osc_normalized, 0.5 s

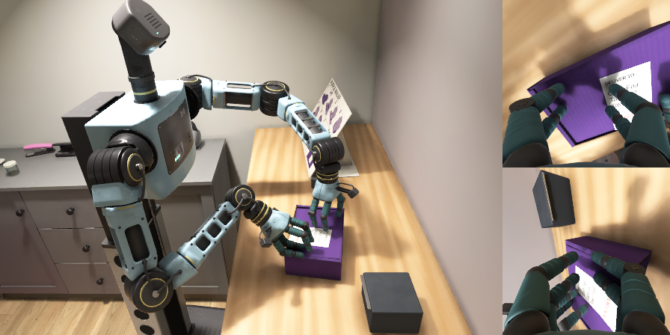R 457 -95 943, 75 -3 -66, -66 3 -75, 17, tips 18 -18 131, 19 15 130, -19 18 131, -19 -18 131. L 514 38 939, 0 -4 -100, -46 -89 3, 61, tips 19 39 131, 19 -38 131, -19 -38 132, -19 38 131. Base. Camera 526 -848 1643, -21 84 -51, 98 19 -9

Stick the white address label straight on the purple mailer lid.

[-0.004, -0.004, 0.002, 0.000, 0.000, 0.000, -0.14, 0.000, 0.000, 0.000, 0.000, 0.000, 0.000, 0.000, 0.000, 0.000, 0.000, 0.000, 0.000, -0.024, 0.064, -0.110, -0.013, 0.030, 0.395, -1.00, 0.000, 0.233, -0.042, 0.000, -0.282, -0.061, 0.000, -0.253, -0.048, 0.000, 0.253, -0.048, 0.001, -0.001, -0.002]
